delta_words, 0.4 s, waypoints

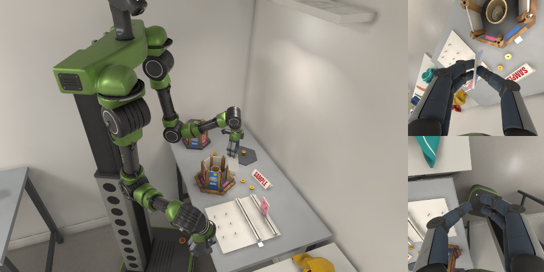R -5 964 542, -11 99 -3, -94 -11 -33, 16, tips 0 -17 145, 12 16 146, -12 16 147. L 162 921 1056, -12 94 -33, 54 34 77, 0, tips 0 8 144, 12 -7 146, -12 -6 146. Base. Camera 2020, 0 60 80, 100 -1 0

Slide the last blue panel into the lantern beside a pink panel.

R right 0 open 1t500500500i500500500m500500500 L left 19 up 13 away 53 tipaway 15 cw 31 tipright 2t500481490i500515493m500517491 B500500500
